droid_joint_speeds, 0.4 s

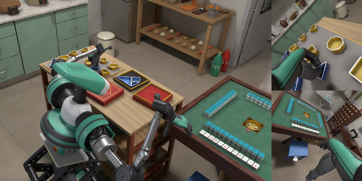R joints 128 95 -60 112 -93 108 -148, 394 -458 259, 1 1 -100, 94 -33 0, 96, tips 15 -12 123, 21 106 124, 4 106 125, -13 107 122, -28 104 102. L joints 95 76 -68 79 47 -101 88, 527 617 42, 1 0 -100, 4 -100 0, 13, tips 15 -33 125, 24 -61 126, 6 -61 125, -10 -40 66, -21 -39 59. Torso joints 127. Base. Camera -366 -1108 1194, 49 64 -58, 82 -57 6

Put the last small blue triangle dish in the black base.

[0.00, 0.00, 0.00, 0.00, 0.00, 0.00, 0.00, 0.00, 0.000, 0.000, 0.000, 0.000, 0.000, 0.000, 0.000, 0.000, 0.000, 0.000, 0.000, 0.000, 0.000, 0.000, 0.000, -0.01, 0.00, 0.00, 0.00, 0.00, 0.01, 0.01, 1.00, 0.000, -0.017, 0.000, 0.000, 0.018, 0.000, 0.000, 0.013, 0.003, 0.000, 0.000, 0.000, 0.000, 0.000, 0.000, 0.000, 0.000, 0.000, 0.000]
